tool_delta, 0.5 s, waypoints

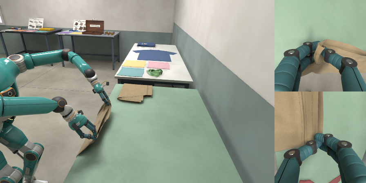R -202 587 659, 57 82 7, 81 -58 8, 0, tips 0 -4 145, 12 -3 145, -12 4 147. L -185 596 1000, 53 77 -35, -1 -41 -91, 0, tips 0 5 145, 12 -6 147, -12 -5 147. Base. Camera 1479, 1 45 89, 100 -3 0

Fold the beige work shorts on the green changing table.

R499501500500500500500t500528481i500480487m500475486 L502500499500500500500t500470480i500524486m500524486 B533499500
